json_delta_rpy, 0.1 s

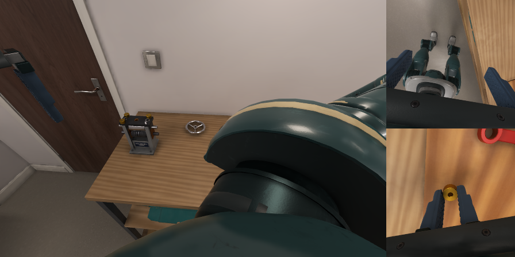R -9 -589 65, 0 -1 -100, 88 -47 0, 21. L 351 -32 445, 0 0 -100, 0 -100 0, 110. Base. Head -54 41. Camera 78 -68 572, 44 -61 -66, -81 -58 0

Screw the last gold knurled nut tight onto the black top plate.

{"right": {"position": {"x": 26.2, "y": 12.4, "z": 7.8}, "rotation": {"roll": -0.1, "pitch": 0.1, "yaw": 2.8}, "grip": 0.07}}
